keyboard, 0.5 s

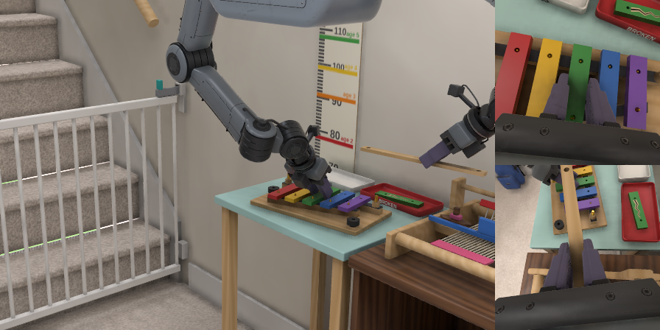R 399 431 1433, -56 69 46, 64 0 77, 19. L 188 570 1610, 42 76 50, 77 0 -64, 27. Base. Camera 622, 0 30 95, 100 -1 0

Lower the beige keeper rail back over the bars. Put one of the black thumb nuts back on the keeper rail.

R> x19 L> f1 z15
